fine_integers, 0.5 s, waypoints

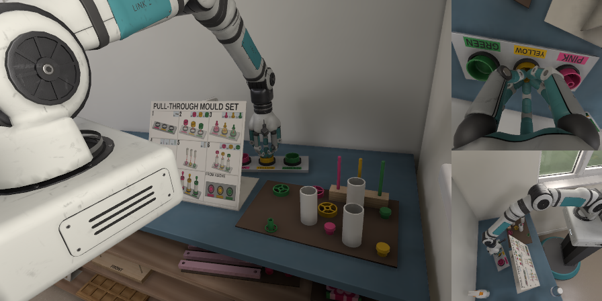R 698 182 49, 0 0 -100, 27 96 0, 10, tips 0 -13 145, 12 -4 146, 8 10 146, -8 10 146, -12 -4 146. Base. Camera -2 -375 495, 61 67 -42, 68 -72 -13
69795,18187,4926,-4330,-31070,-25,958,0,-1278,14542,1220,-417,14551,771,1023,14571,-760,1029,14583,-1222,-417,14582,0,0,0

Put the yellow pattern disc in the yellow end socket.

69851,18192,5296,-4330,-31071,-27,1476,0,-1601,14562,1550,-556,14590,966,1272,14598,-957,1281,14611,-1547,-505,14604,-3,3,0
